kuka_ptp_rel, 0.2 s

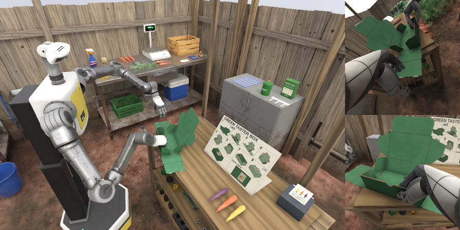R joints 19 32 -42 121 19 -65 69, 563 -65 921, -1 50 -86, 100 2 1, 0, tips 17 41 133, 24 54 134, 6 54 135, -11 54 130. L joints 49 68 -64 109 86 -41 -17, 602 254 935, -2 -1 -100, -46 89 0, 58, tips 13 -13 134, 24 -88 135, 7 -87 135, -12 -88 131. Torso joints 811. Base. Camera 443 -1024 1822, 17 80 -57, 98 -21 0

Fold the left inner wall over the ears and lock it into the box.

R: SET_middle({middle_x -0.1, middle_y -2.8, middle_z -1.9})
L: PTP_REL {A1 -3.18, A2 1.25, A3 3.49, A4 -2.98, A5 12.55, A6 -0.47, A7 -18.76}
